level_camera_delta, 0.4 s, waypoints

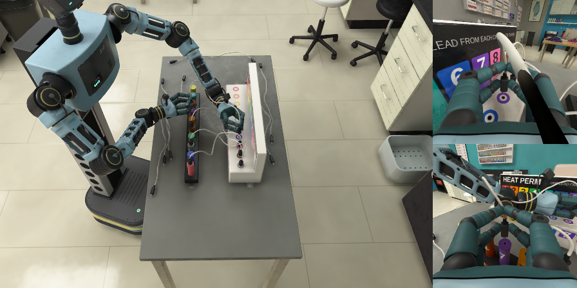R -118 1132 1043, 86 3 51, 51 -2 -86, 0, tips 18 -8 128, 19 5 128, -19 11 131, -19 -13 130. L 94 1150 909, 48 4 -88, -87 -5 -48, 0, tips 17 8 128, 19 -6 127, -19 -13 131, -19 11 130. Base. Camera 1306, 0 82 58, 100 0 0

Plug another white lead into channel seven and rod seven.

R499502500500500500500t500520488i500470477m500461471r500539472 L500501499500500500500t501480488i500529478m500539471r500461471 B500500500
